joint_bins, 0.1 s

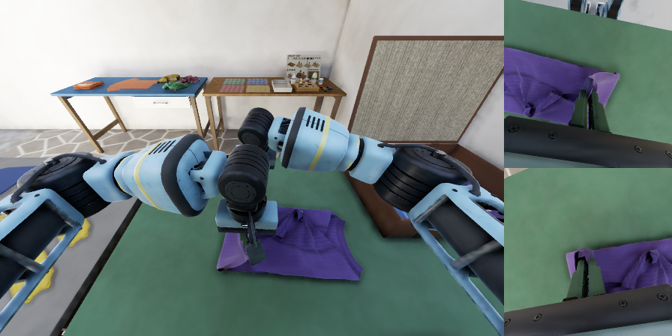R joints 106 11 -83 81 68 -88 -107, 576 -8 995, 30 1 -95, -6 -100 -3, 5. L joints 104 16 -81 116 87 -99 96, 351 8 996, -1 -1 -100, 6 100 -1, 5. Torso joints 455. Base. Head 0 41. Camera 169 0 1378, 75 0 -66, 0 -100 0

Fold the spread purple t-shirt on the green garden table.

128 128 128 128 128 128 128 0 128 128 128 128 128 128 128 0 128 127 115 128 128 128
